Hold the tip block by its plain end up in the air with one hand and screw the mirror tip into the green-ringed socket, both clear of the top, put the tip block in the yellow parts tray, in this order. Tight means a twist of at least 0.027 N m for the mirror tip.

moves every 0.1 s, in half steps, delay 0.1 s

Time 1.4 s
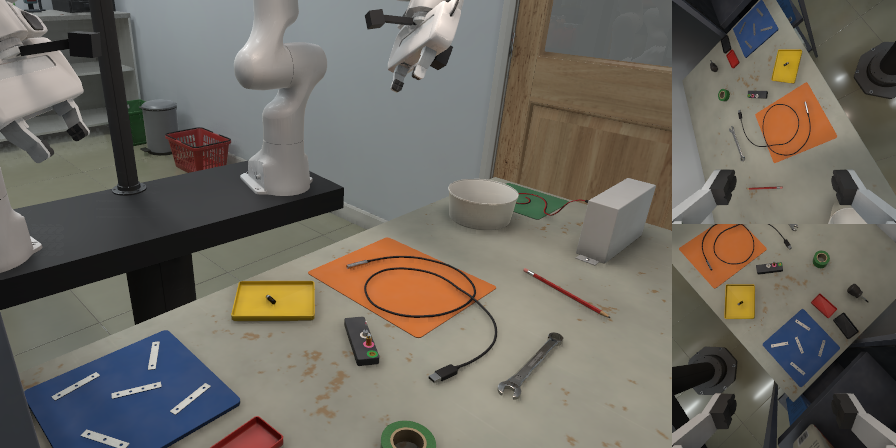C525 R424549398551586498504496400080e347480503 L530546487467581451471540587080e468477598

hold
R500498500
R498494501e516508516
R496490502499500498500e539520533
R500490504e556530540
R500500500e565538535
R503510496501500502500e561536523
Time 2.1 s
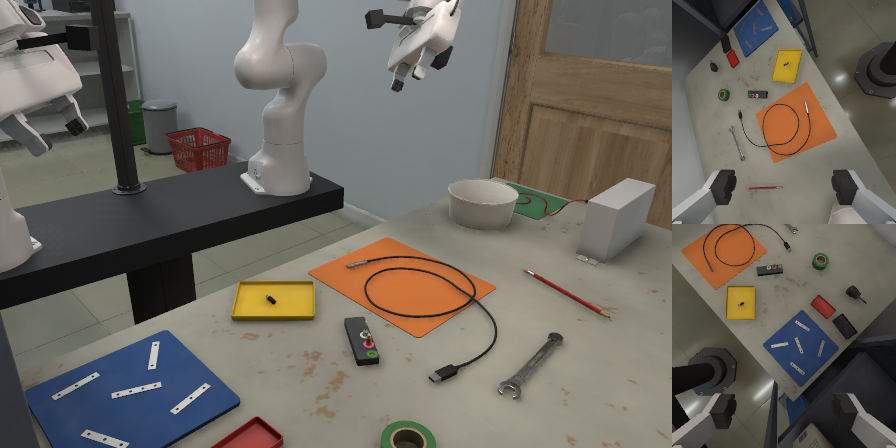C525 R424547398552585498504495400080e358487511 L530545487467581451471540587080e468477598

R503512496e541524512
Re516510505
hold
hold
hold
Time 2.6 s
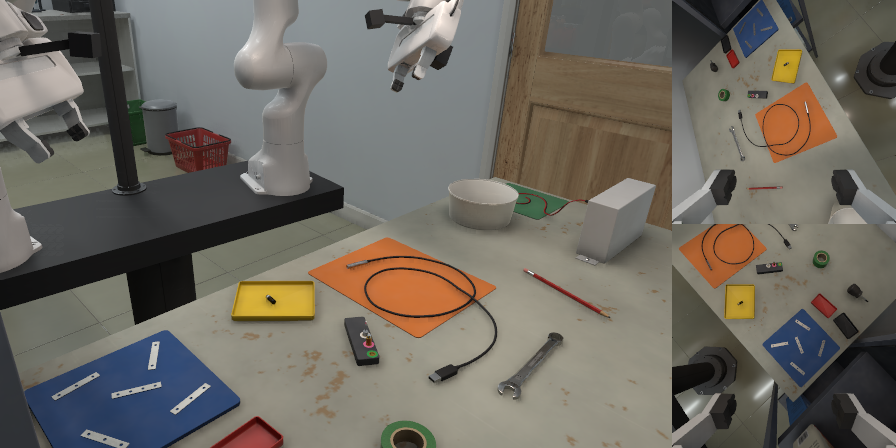C525 R424549398551586498504496400080e363490512 L530546487467581451471540587080e468477598

R506500506489480501460 L500500500496496500466
R517502514478456501460 L499500498488494500500
R525506520467436502460e488492495 L499498498483490498500
R532510526460420502500e487492493 L501498497479486500500
R539514529458414503500e485488490 L502498499479484500500
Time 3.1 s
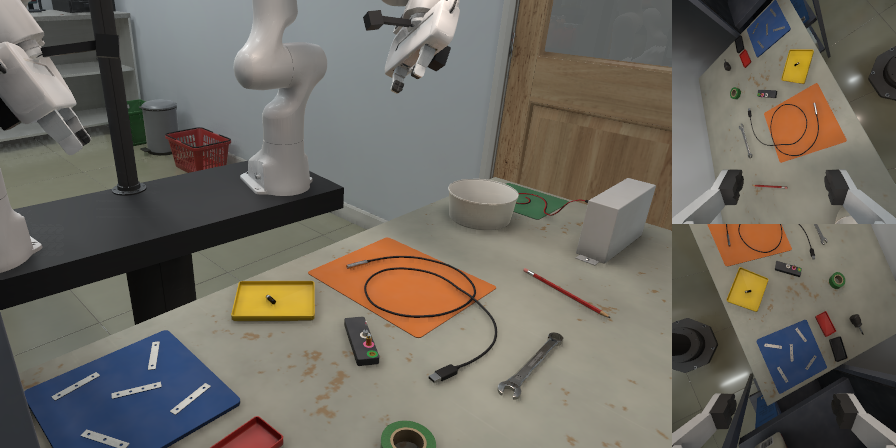C525 R428550401550586501542476412070e361489512 L530545487471576442466549580057e467476600

R539520529458416503467e485488485 L504498498479482500500
R542524531459416500500e486488483 L501500497480482502500
R542528531459414500500e489490481 L502500499482480501500
R544534530459414500500e491490475 L501498497485480502500
R545536532461414499500e492490470 L501498497485478502500
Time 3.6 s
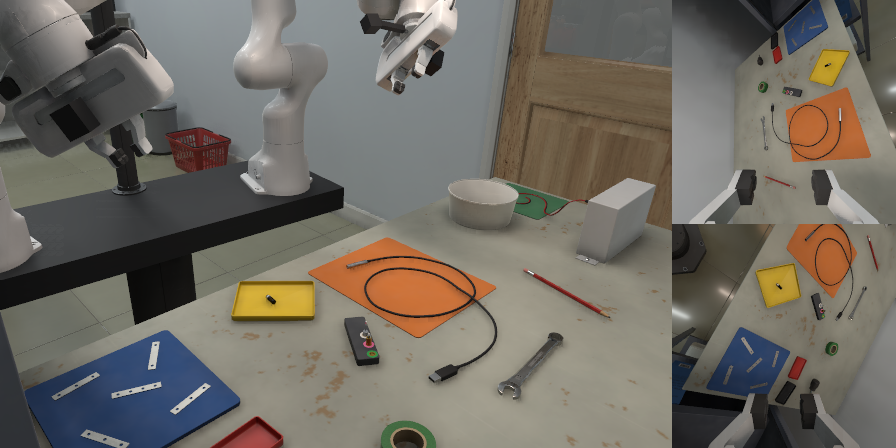C525 R441558410546589507589454498027e356485505 L531545486484562423451563561046e463476606

R545540532462414501500e496492468 L502500499486476503500
R544542530462414501500e501496465 L500500500487476505500
R546544529463414500500e510502469 L502498499487474505500
R545546528463414500500e523508480 L501498497489474506500
R543548529464412501500e535516492 L504500498491474509500
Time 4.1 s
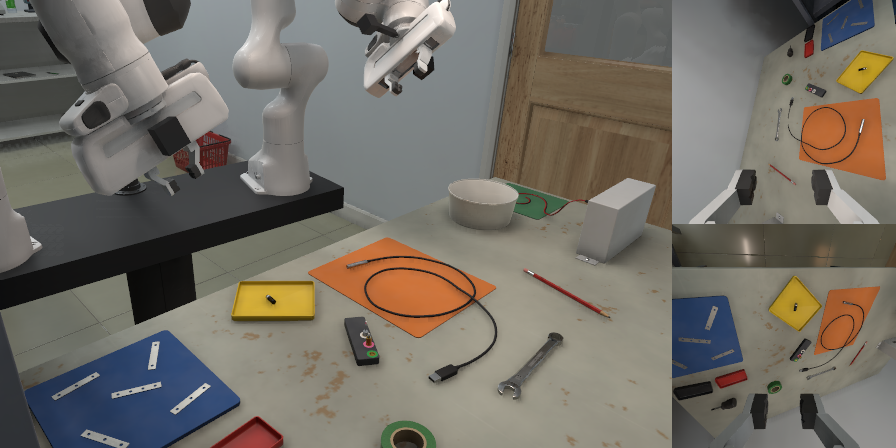C525 R454570419537592510552470580027e359484496 L531544486502550414436567538046e461476608

R543552529466412501500 L504500500492472511500
R541554525469412501500 L502500499495470512500
R538554523470412503500 L501500497497472511500
R535554522470412503500 L502500499499472514500
R532554521471410505500 L502502499500472516500
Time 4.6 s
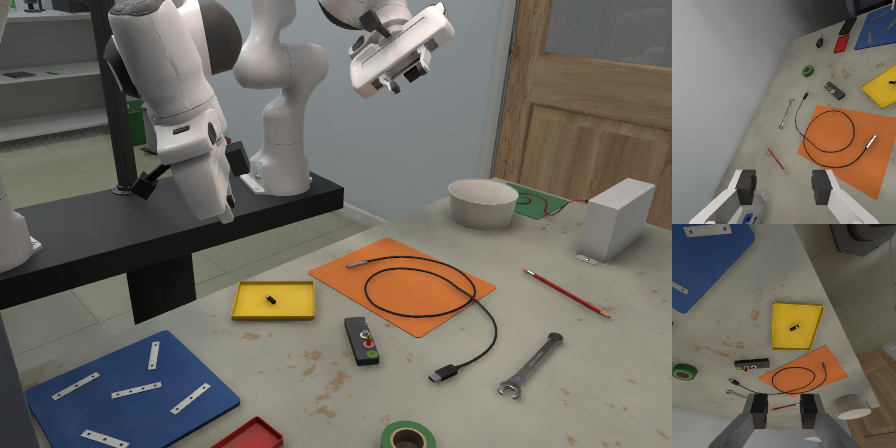C525 R466584427526596509468500595027e371492497 L532544486521547414421560514046e460476606

R529552520473410506500 L500500500501472518500
R529554516475410505500 L502502499503472521500
R526554513476410506500e531528494 L502502499504474523500
R521552513477412508500e527526492 L500502500505478525500
R516542509482424508500 L501502502505482522500
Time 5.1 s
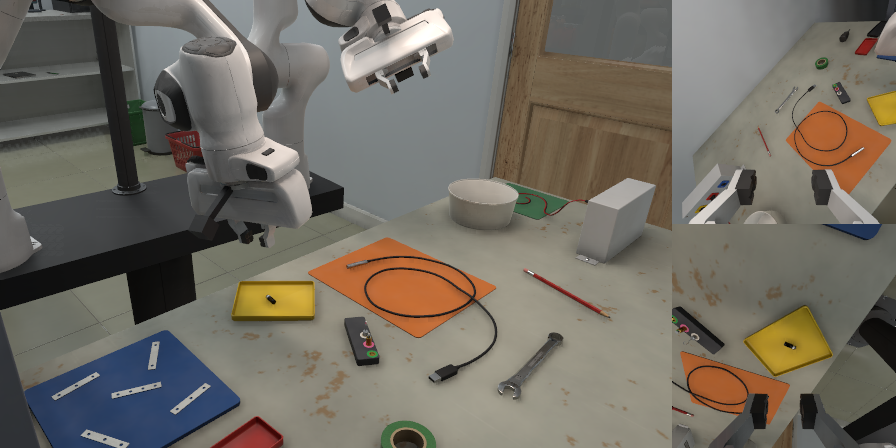C525 R473599431514599503406512531027e381500496 L532545486531555423409541493046e462476604

R514534508485436506500 L501500502503486519500
R509534504487438505500 L499496498503488519500
R508540507486426508500 L498496501504490523500
R510542506483420511500 L496500502504490528500
R509544504487440509500 L496500502505492529500
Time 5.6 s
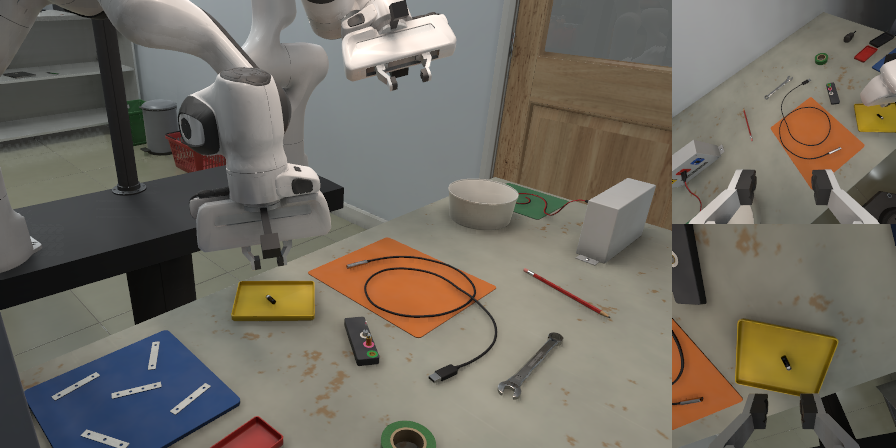C525 R477609433506600495408503460027e386506496 L532545486526565429403519482046e458476605

R504544503494466506500 L496500502505496529500
R502526499498486501500 L499500503502498524500
R501508502 L499500503501500518500
hold
hold
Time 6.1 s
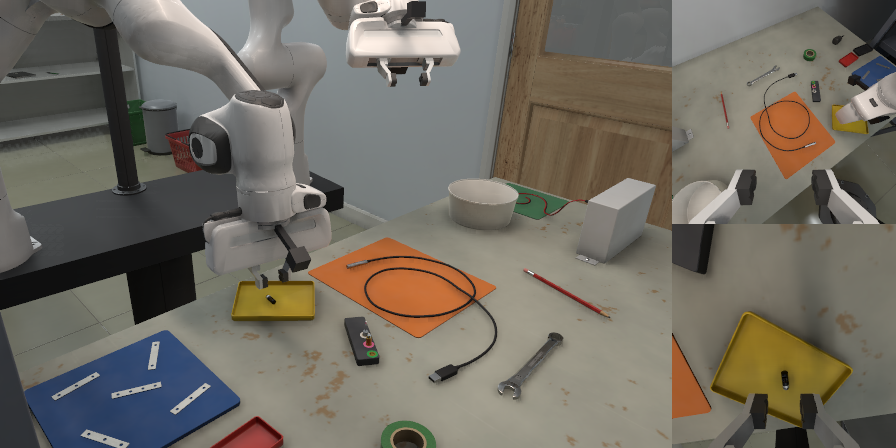C525 R477615434505600493416500445027e389509496 L531545487514571431402500480046e457476605

R500500500500500500500
hold
R500500500500500500496
R498506501
R497514504500502500500
R497522504
R499524503
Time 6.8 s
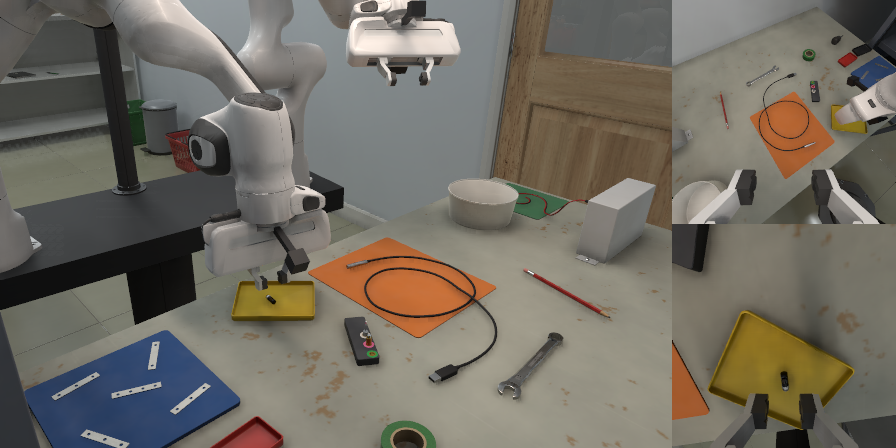C525 R477617434505600493416500446023e389510496 L531545486514571431402500480046e457476605

R498526501
R499524498
R499522498
R500516500
hold
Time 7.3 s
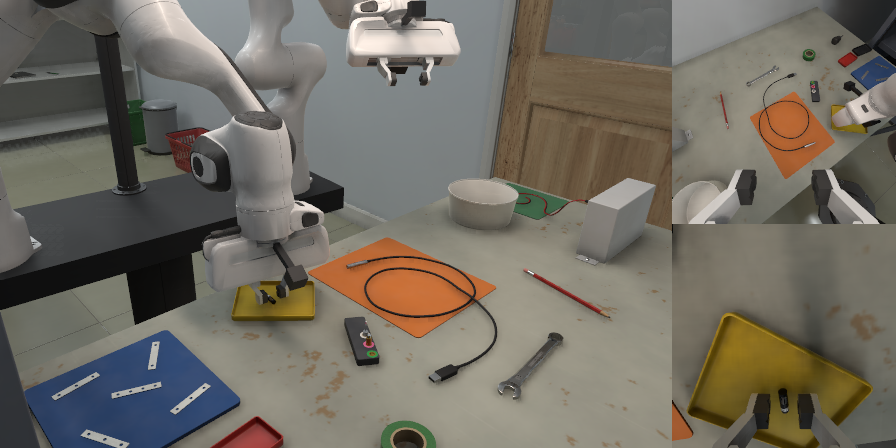C525 R477624434505600493416500446023e392513496 L531545486514571431402500480046e457476606

R501502502
R500500500
hold
R500500500500502500478
hold
hold
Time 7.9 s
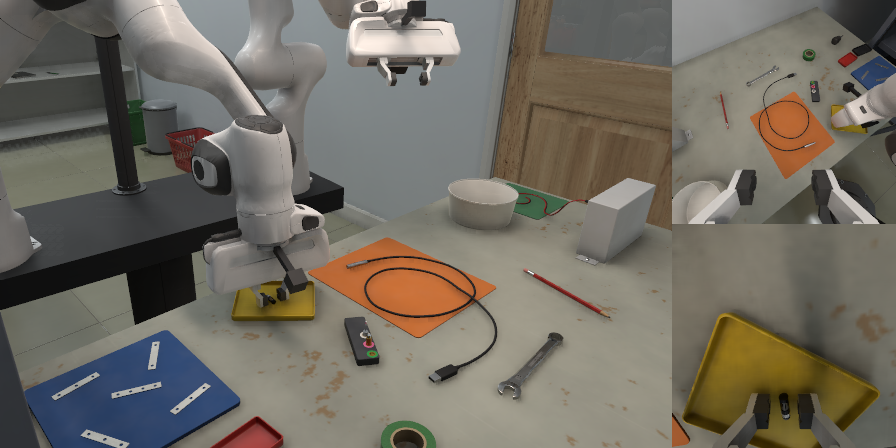C525 R477624434505600493415500447023e392513496 L531545486514571431402500480046e457476605

hold
hold
hold
R500496500
R500480500504512500500
R500462500510528501500 L499502498
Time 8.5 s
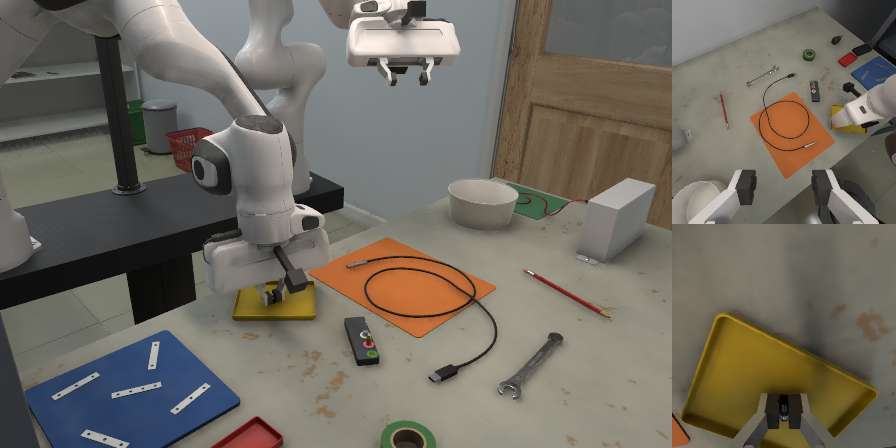C525 R477624434505600493415500447007e392513496 L531545486514571431402500480046e457476605

R500458500519552501500e490484485 L493514488498500501500
R500464500527574503500e493488479 L485530474499502503500
R498468496532582508500e496496477 L478546460499502503500
R499466498531582510500e498496476 L472554454496502502500
R499464498532580512500 L469558448496502502500
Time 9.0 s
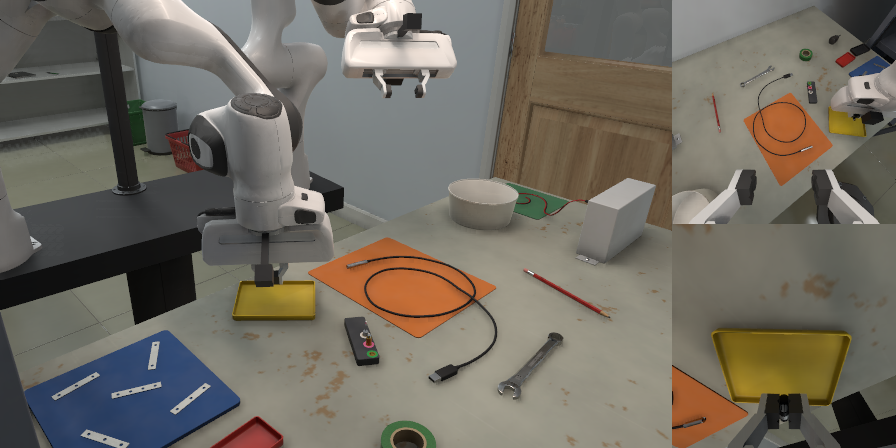C525 R477613435503599513400501509007e389509491 L528553480512570430402499482046e462476598

R501462497534580516500 L471558447499502503500
R501462497536578519500 L473560447499500503500
R500462496537576521500 L474560448499500503500
R499460494538574523500 L474560448
R500458496540572526500e494498460 L475558447
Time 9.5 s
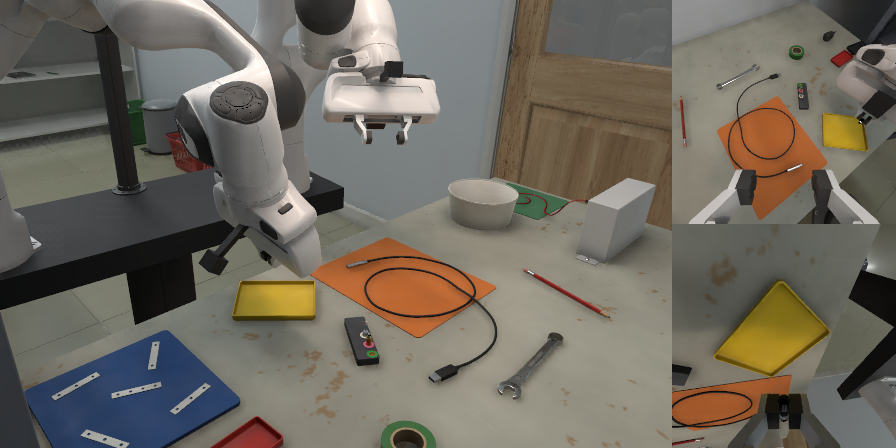C525 R477604434506592538431476569007e389509486 L520568467510570429402496482046e469479583

R501458493542570530500 L475560447501502502500
R500456491542568531500 L476560449
R501454493546564534500 L481560449501500502500
R500452491548560537500 L479562445504500503500
R499452487549556539500e502514467 L483562448504498500500
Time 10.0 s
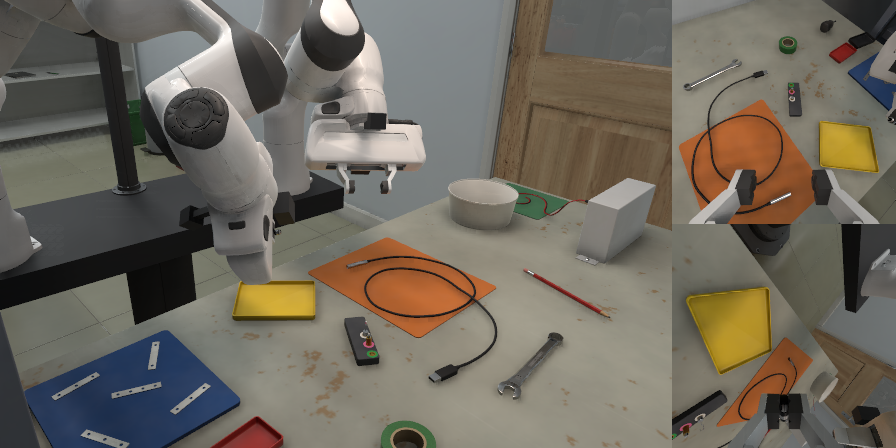C525 R477590432518572567506431572007e388510474 L513586450509571430402495483046e477490561

R499450489553552542500 L484562450504498500500
R498448488555546545500 L487560448506500499500
R498448485555540545500e503518469 L490562449507500496500
R499454487547530540500 L495552455505498497500
R500460488541522532500e504518475 L499542462505498497500e496540463
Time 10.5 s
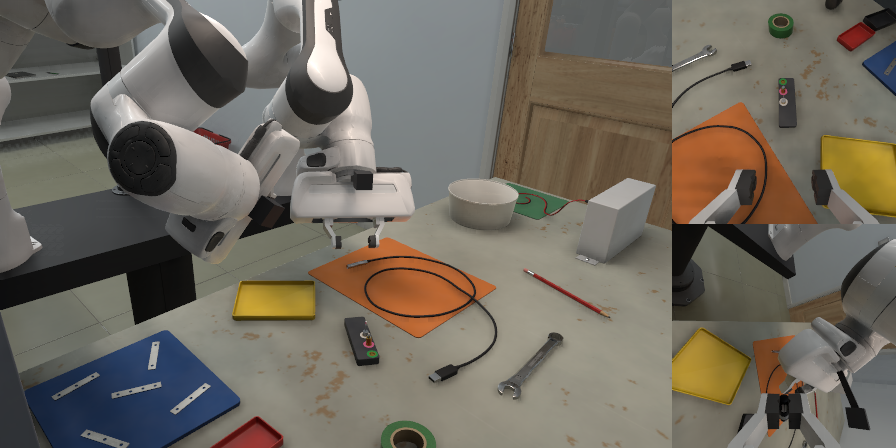C525 R476577429527547584559423524007e388513468 L510602437510574434402497482046e480502547

R499462487540520531500e505518479 L503536464505500497500e465530467
R497454486546518538500e501520472 L497532465e462530468
R496444480557516549500e501524465 L505526468
R496434477561510553500e503532464 L506516478
R496432477561502553500e503536464 L500504491499500498500
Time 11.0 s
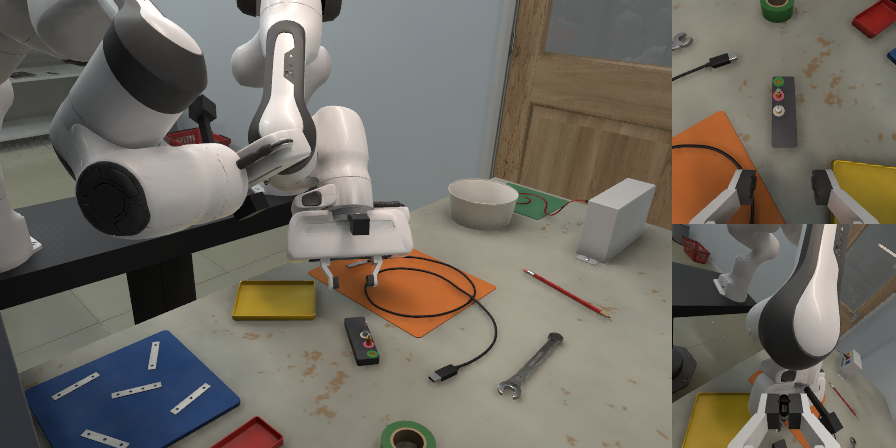C525 R476564425532520593586452481007e388517461 L510614428511577437402499481046e475512538

R496440477553498546500e501532465
R497454479540494535500e502528474
R499472489524494519500e501518486
R498492496510498506500
hold
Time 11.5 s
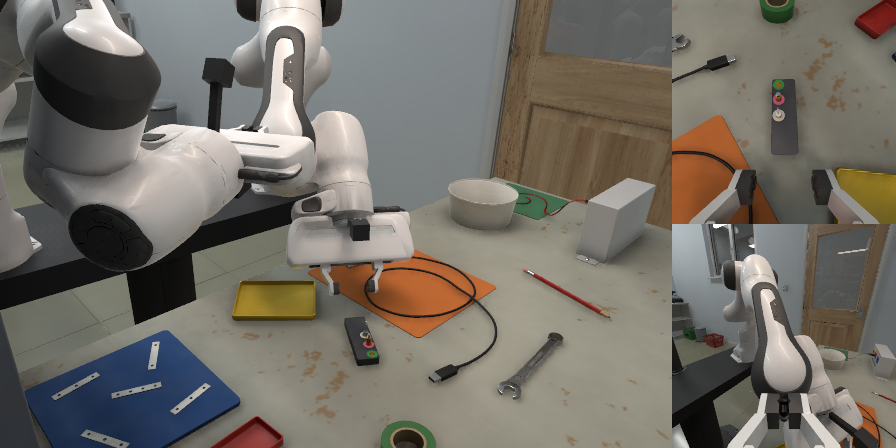C525 R475549420528493596596500472007e389524454 L510614427512577437402500481046e475514537

hold
L502508495500498500500
L500516488
L502524483
L506524478500498500500
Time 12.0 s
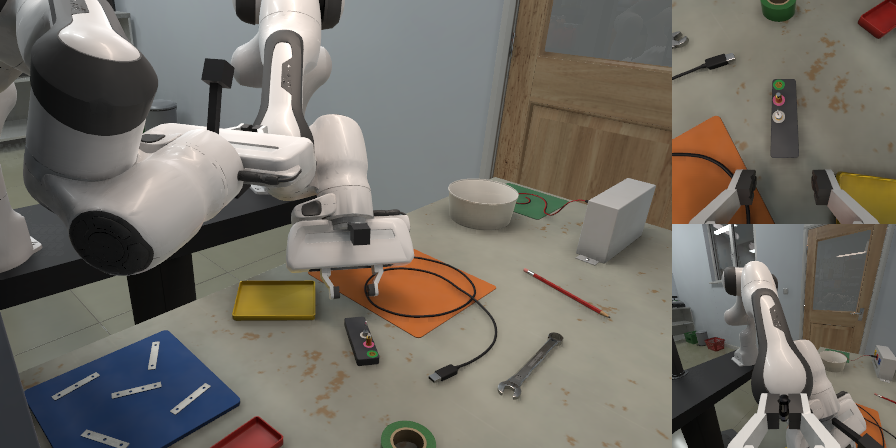C525 R475549420528491596596500472007e389525454 L510617425512577437402500481046e474517535

L504528477
L501526477
L503520480
L503516485
L500508491
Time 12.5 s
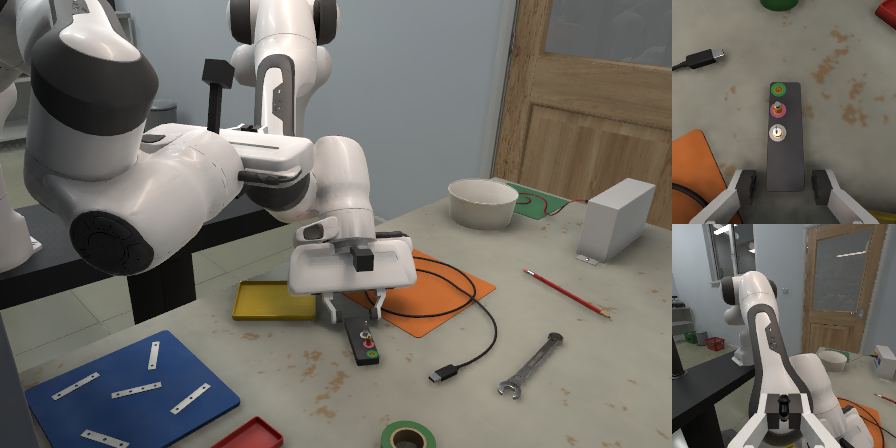C525 R475549420528491596596500472007e389525454 L511623420513577437402500480046e472524531

hold
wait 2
L500500500500500500460
L500500500500500500460
L500500500500500500460
hold
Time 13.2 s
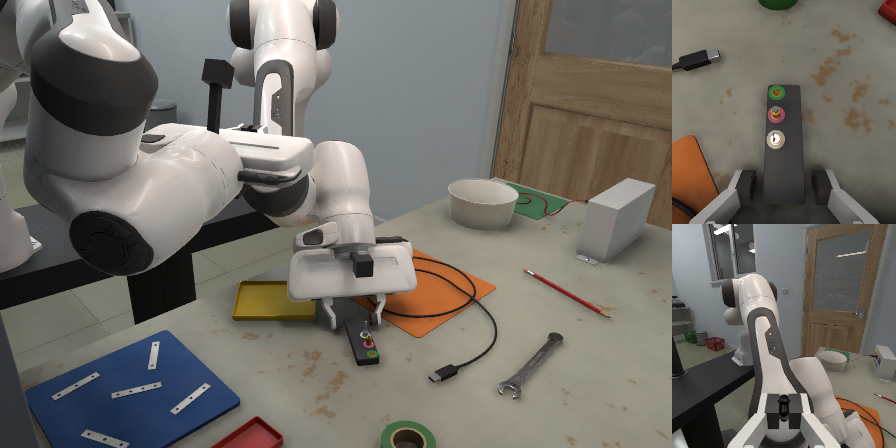C525 R475549420528491596596500472007e389525454 L511624419513577437402500480046e472525530

hold
L500500500500500500468
L501496502
L502476504
L507452508500504500500
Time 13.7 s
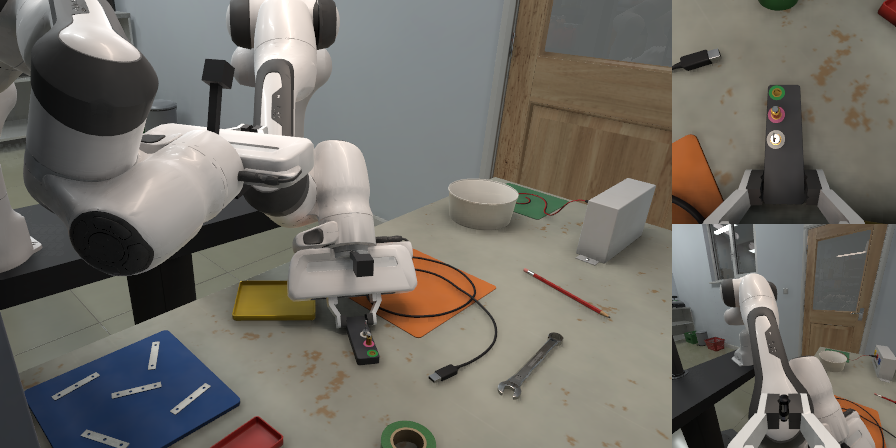C525 R475549420528491596596500472007e389525454 L511624419513577437402500480031e472525530

L509436516500522500500
L515436526501542502500
R502500499 L520438532499554503500
L519442538499558503500
L521444543499558503500
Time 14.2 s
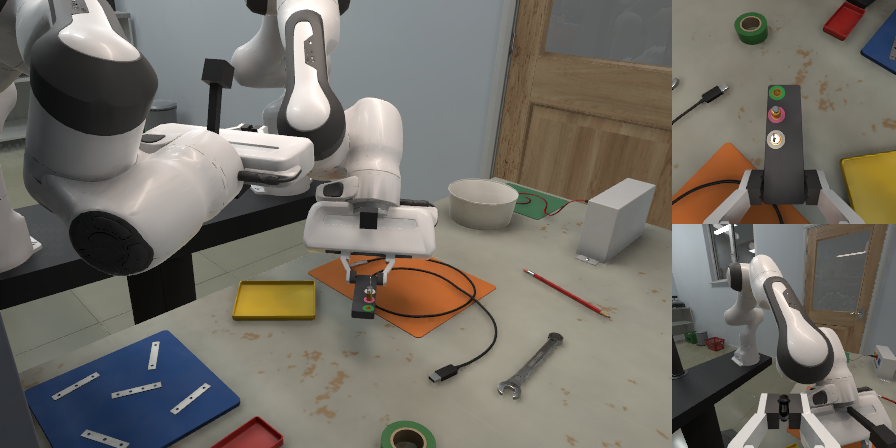C525 R475549420528491596596500472007e389525453 L515605426488576436402500519031e481507543

R502502504 L524446548498560501500
R516514509 L528448551499560498500
R533530518 L526452552499560498500
R551546531500500500500 L525456550499560498500
R562552539498502501500 L525460550501560497500
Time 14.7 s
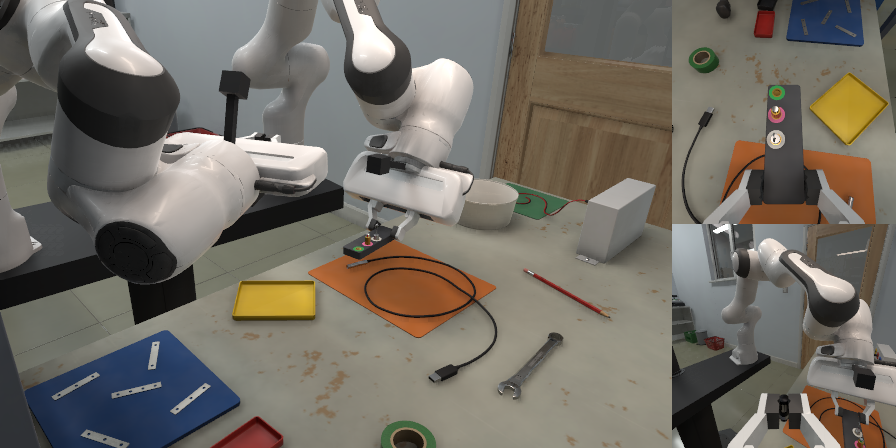C525 R482555424528492596596500472007e391530454 L522591440457576452428503570031e488499554

R567556543 L522464545502558499500
R566556546e524556514 L517468539503558501500
R565554547e522556515 L510474531504558500500
R560548551 L505480525505556502500
R548538546 L497488511505544504500
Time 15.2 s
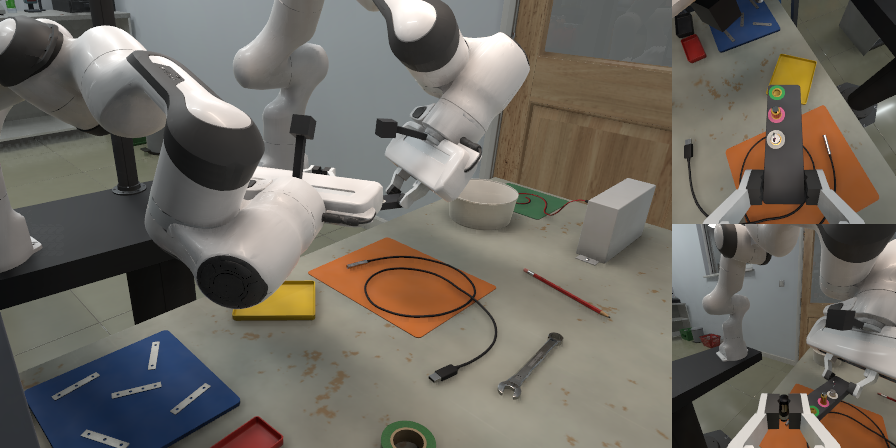C525 R500570437528493596596500472007e397544456 L525583450439578483476502597031e495503553

R538528543502502499500 L491496500505530504500
R525516532 L492498498504516503500
R513508523
R505502513500502500500
hold
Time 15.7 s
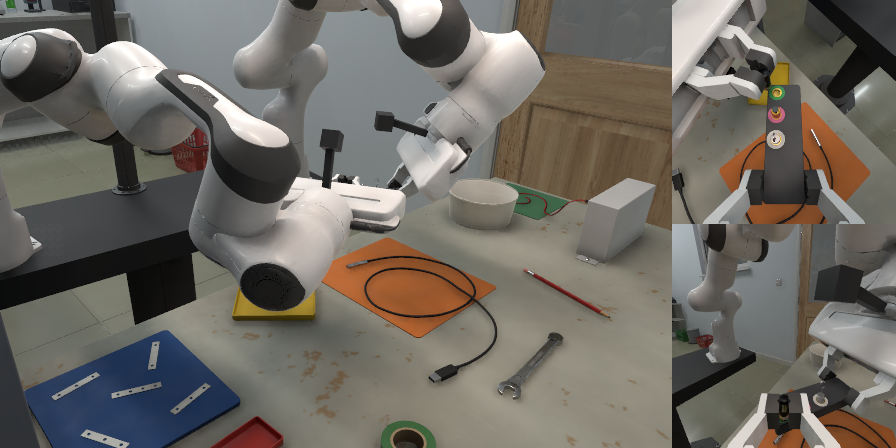C525 R506574446529492595596500471007e399546460 L524582450436577494490499600031e497507550

L500500500
hold
hold
R500504504502500499500
R501506511504498500500
R500508509
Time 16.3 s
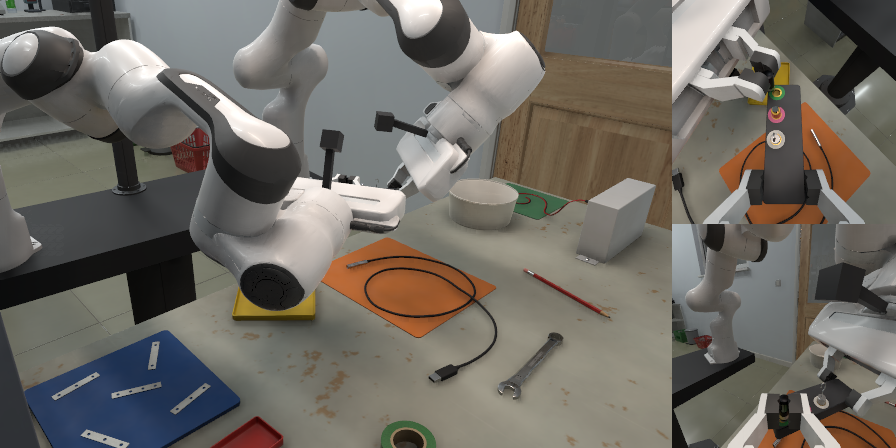C525 R506575446529491595596500471007e399546460 L524582450436577494490500600031e497507550

R499508503
R499506498
R502504499500504500500 L498500501500498500500
R502502499500516500500 L498498508500484500500
R503500501500530500500 L492496518498470501500
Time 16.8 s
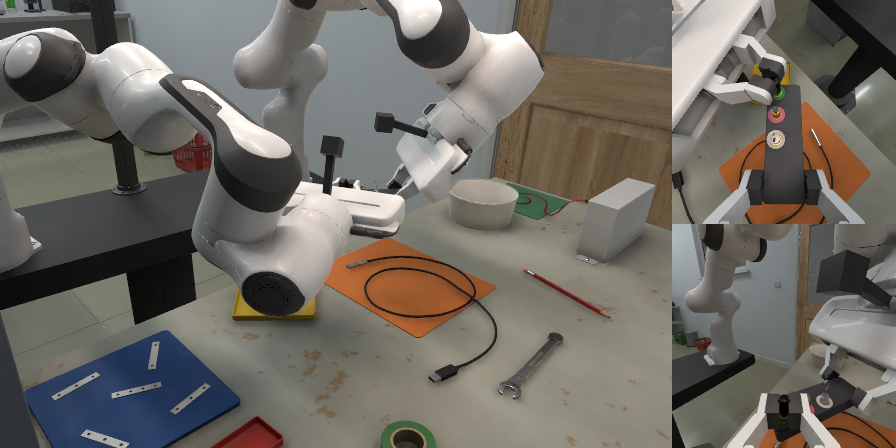C525 R507577447533489594594501466007e399544464 L524583450437577491484499599032e496505552

R502498504500544500500 L488496527498458501500
R501500502498554501500 L482498530500448500500
R501498502498558501500 L477496533500444500500
R501498502498558501500 L475496530499444498500
R501502502499560503500 L471500525502444499500
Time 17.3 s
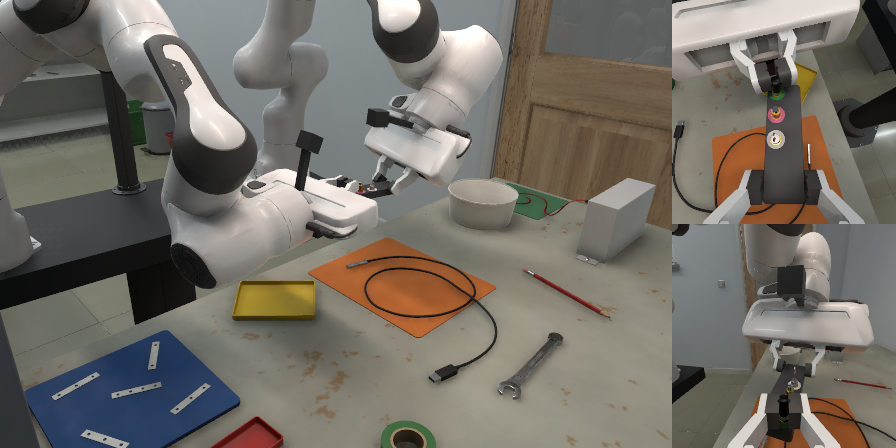C525 R507576446574489566567500425007e395520484 L520582458449576460438500579032e485489567

R503502501499560503500 L470498524502444499500
R503500501501560502500 L468498520500444500500
R503500501501558502500 L466500517500446500500
R501502502501550502500 L470500512500454500500
R502500499500538500500 L476500506500466500500
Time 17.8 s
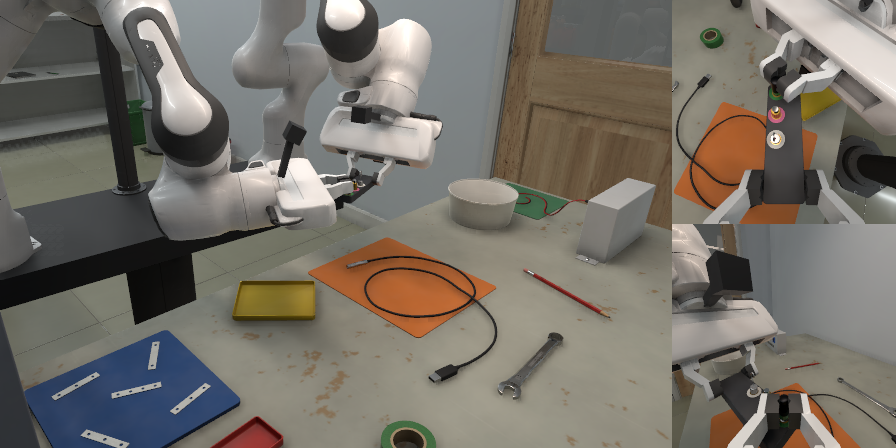C525 R507576447597490522522500403007e388508496 L512582464475577441408500540032e475482576

R501502497500520500500 L487502501500482500500
hold
hold
hold
hold
hold
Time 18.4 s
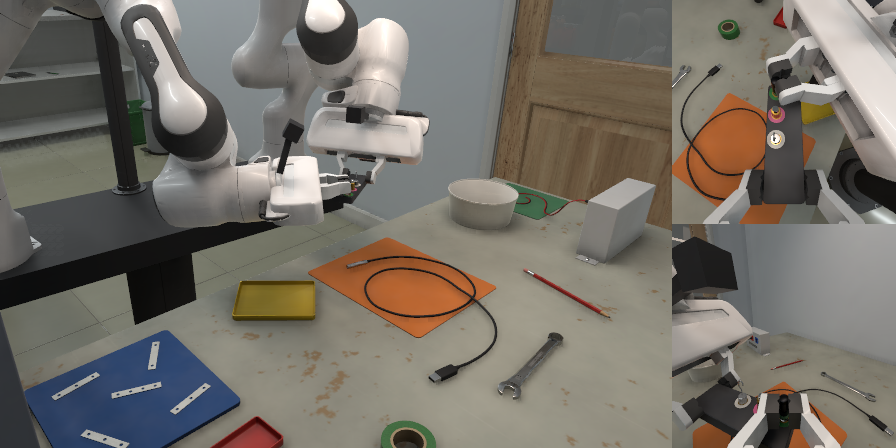C525 R507577446599490510510501400007e385505499 L510582464482577438404500528031e472481578

L497500499
R502498499
L497500499
hold
hold
R503500501500500500511
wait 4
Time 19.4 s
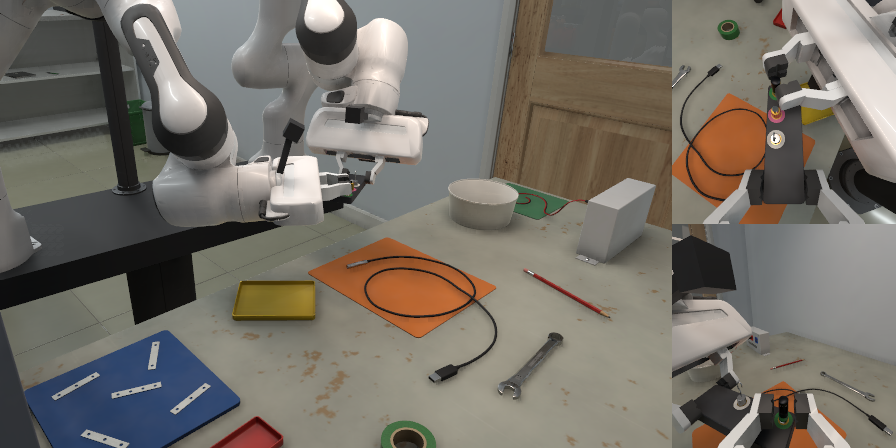C525 R507577446599490510510501400018e385505499 L510582464482577438404500528031e472481578

hold
R503498501500490500500 L505500497500510500500
R503498501500472500500 L515500494500528500500
R503500501499454503500 L527500487500548500500
R501502502497438504500 L536500482501562502500
R500502500496428505500e539554438 L542500477499568503500
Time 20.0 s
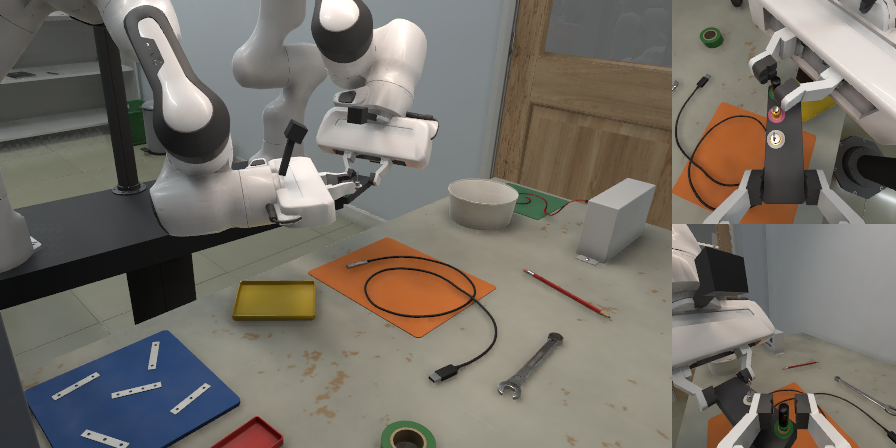C525 R507576447595491529529501404018e388508496 L512582462470577444412501548031e476483575

R498506496496426505500 L540500473499570503500
R496504497497428504500 L534500470501568502500
R496506500496430505500 L529500466500566500500
R495504496496436502500e525608417 L522502465499560503500
R495504496496446500500e512610418 L515502469499552503500
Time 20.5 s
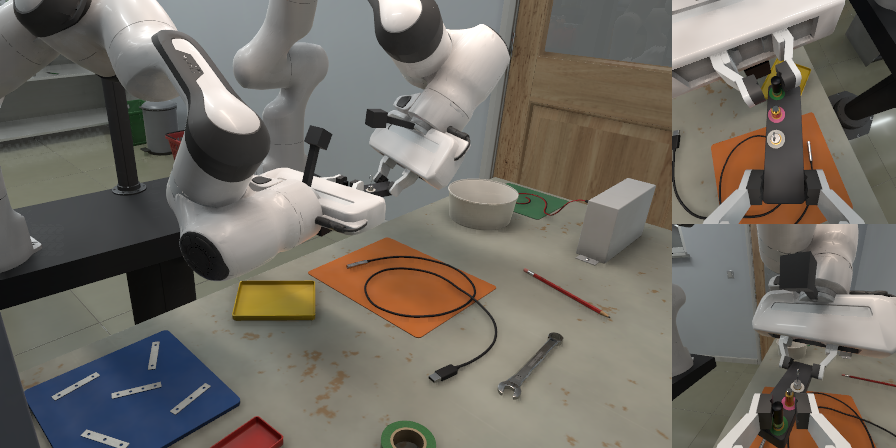C525 R507576447550497586586500450018e400535472 L522582453440577480468500595031e494500556

R496506502497460499500 L508502477501538502500
R496502500502482499500 L503500489501516502500
R497502499502496499500
hold
R501502497
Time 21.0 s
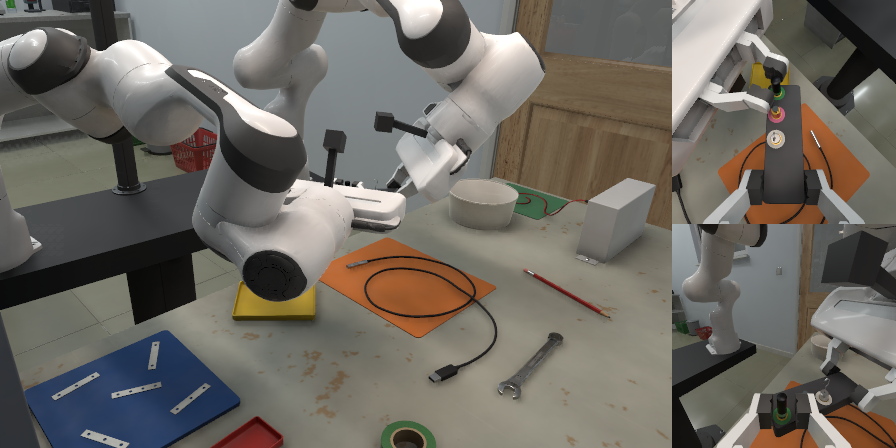C525 R506577447528499596596500472018e399546462 L524582450436576494490499599031e498508550

R500502500500500500482
R501500502500500500500
hold
hold
L498500501500502500500
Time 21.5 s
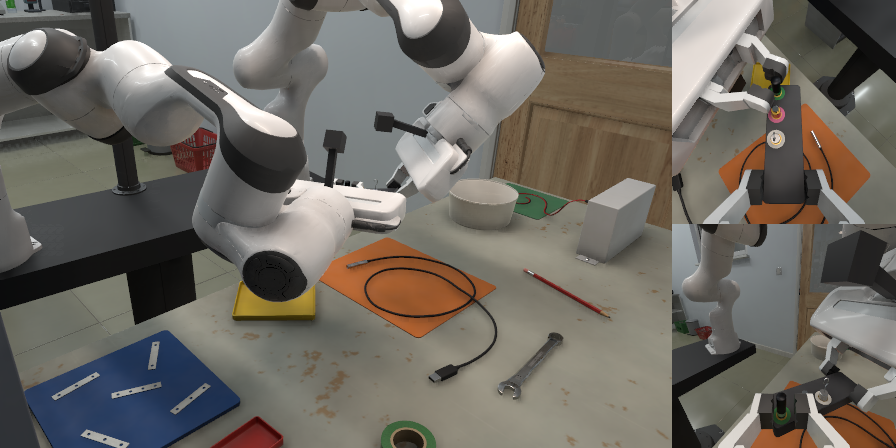C525 R506577447528499596596500472007e399546462 L524582450436576494489499599032e498507551

L497500499
R502500499500508500500 L496500502500494500500
R502498499500524500500 L493500513500478500500
R501496502500538500500 L488498525500462500500
R502496504498552501500 L483498532499450498500
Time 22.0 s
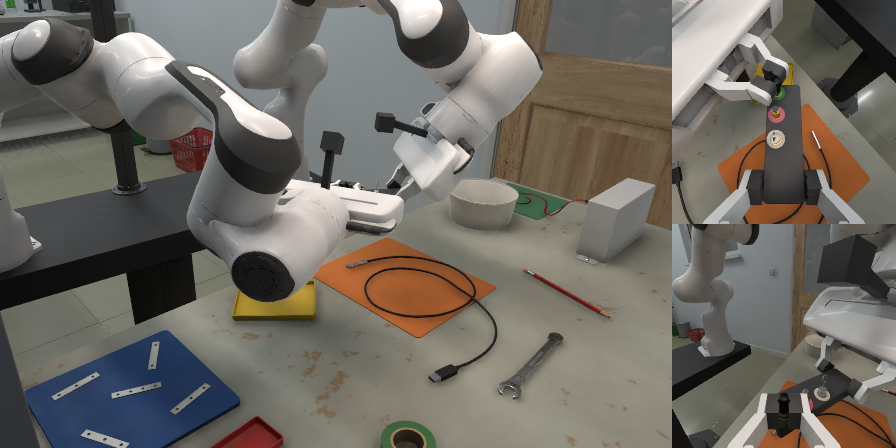C525 R507577446540498592592500460007e400536472 L524582451437576486477499597031e494501555

R502498504498560501500 L478500535499442498500
R500496504498566501500 L470498537499436498500
R503498501499572503500 L466500533501432497500
R503500501501574502500 L461500528502430499500
R503500501501574502500 L461500524502432499500
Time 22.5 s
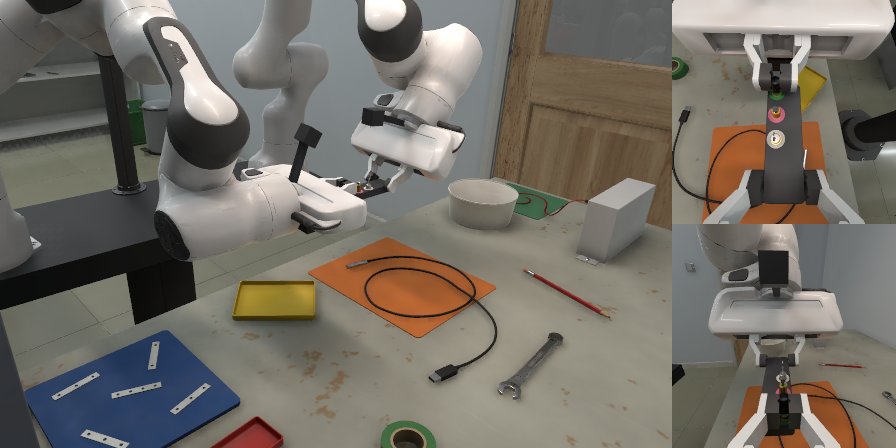C525 R507577446582499557557500418007e394516492 L518582460455576454429500570032e482487570

R503502501501564502500 L464502518502442499500
R501500502501548502500 L469502510500454500500
R502502499501528502500 L483504502500476500500
L494502501501494502500
hold
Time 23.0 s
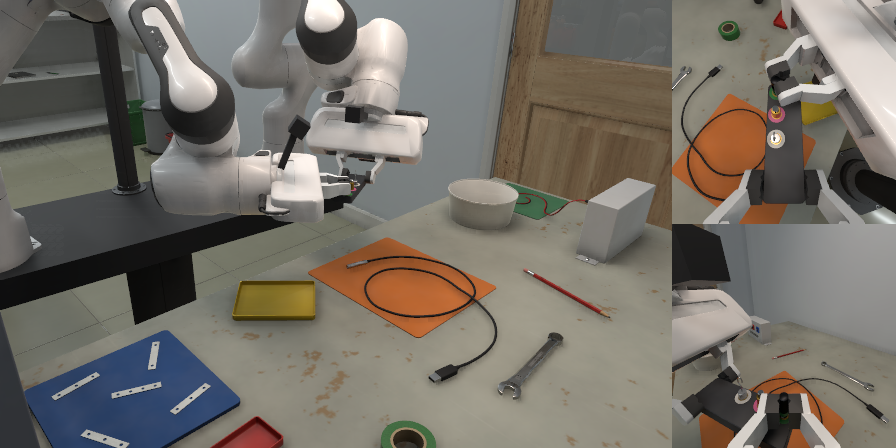C525 R506577446600500509509501400007e385506505 L510582464483577438404501527032e472481578

R502498499
hold
hold
R500498500501500497511
hold
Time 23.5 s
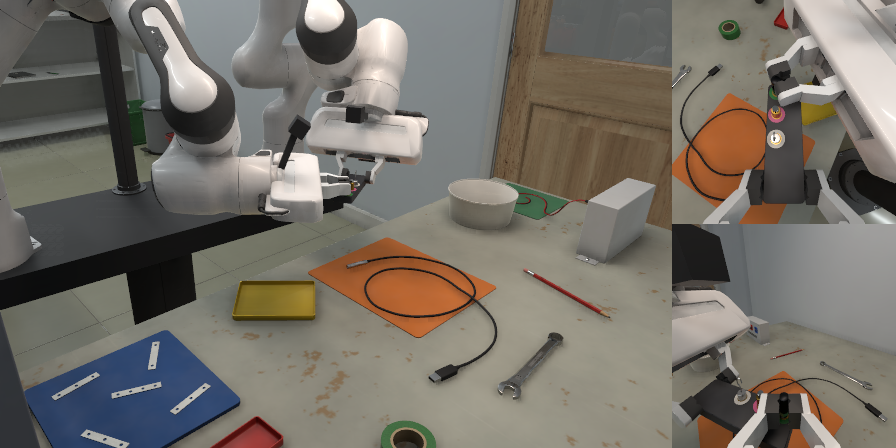C525 R507577446600500509509501400007e385506504 L510582464482577438404500527031e472481578

R503500501500500500500
hold
hold
hold
R500500500500492500500 L505500497500510500500
